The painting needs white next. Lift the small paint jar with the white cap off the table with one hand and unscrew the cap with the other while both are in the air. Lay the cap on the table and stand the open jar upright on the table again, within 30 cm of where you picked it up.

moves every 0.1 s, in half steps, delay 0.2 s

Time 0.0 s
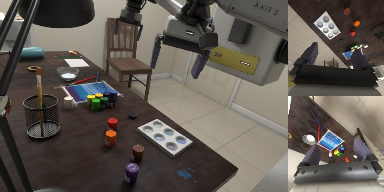C526 R484537478489599490599510496094e510481561 L522532360490599510401490502094e600505325

hold
B500496504
B500485515
B500470530
B499456544
B498445555
B495439562
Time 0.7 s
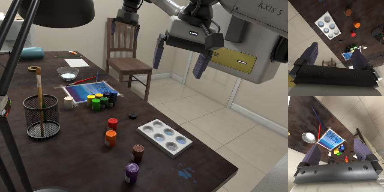C526 R479537476490599489599510501094e503481561 L523532361490599510401490496094e602505328

B492438564
B491442562
B490449555
B489459545
B491472531
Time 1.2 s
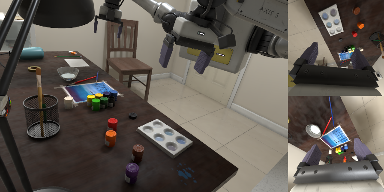C526 R461537472492599488597510523094e466481559 L529532369488599507404490474094e613505353

B495486516
hold
hold
hold
hold
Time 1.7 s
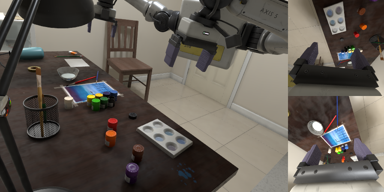C526 R456537470493599487595510530094e452481557 L532532373487599506406490467094e618505366

hold
hold
hold
R496506495480512495476 L498502503498506503471
R490512494462524489500 L492504509496512507500
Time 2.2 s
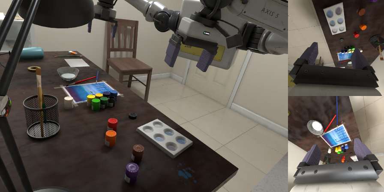C526 R456537470493599487595510530094e452481557 L532532373487599506406490467094e618505366

R491514495463524487500 L493506512496514507500
R497512489476516490500e497574524 L495504509497512505500
R496512488482514491500e522450522 L496502502497510505500
R490510494483516490500e530420527 L493500503497508505500
R490508501481516489500e525458524 L493504508497508505500
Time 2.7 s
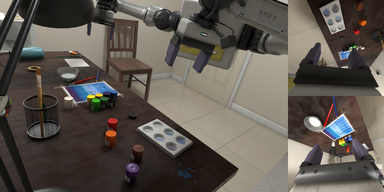C526 R455539468498593464599508513081e450504565 L531533374483598505404485477075e618506366

R494508499481516489500 L495506509498510503500
R494508494483516490500 L496502507496510502500
R491510492483516490500 L494502506495508504500
R482522480472528476500 L486506515492518509500
R472538465459546459500 L478514529488530516500
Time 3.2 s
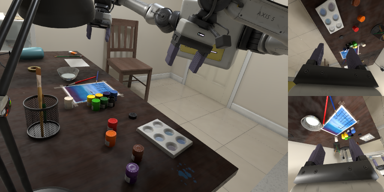C526 R453542467500586450600499498070e455493571 L529534376480598503403481485065e618507366

R468546444462556447500 L470520543484538519500
R471544427474556442500 L464522548480540518500
R479536415492554444500 L460524551478540517500
R485528412508554447500 L460524551478538517500
R491522410521556450500e466678386 L461526554478538517500
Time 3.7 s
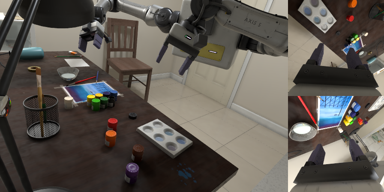C526 R446551454504569428582457463070e452503569 L522538385467594498407468516065e616510366

R496518409530558450500e474646361 L460526555476538516500
R499514408537560454500 L457524556474538517500e466510506
R499512408542564460500 L455524555474536517500e465506507
R501514409546566467500 L457524556472536516500
R502518410550570471500 L458526554470536515500
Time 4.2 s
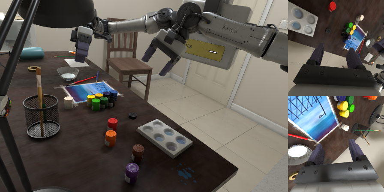C526 R444557431504582443529445422070e444541540 L512545399452587492424463554065e608514367

R500522414549572476500 L458522552468534514500
R499526416546574481500 L452522548468534514500
R500536423540576487500e532486372 L453520544466532514500
R501546433536578491500e529472394 L456518534464532513500
R499550448528576496500e527478420 L460512525465530512500
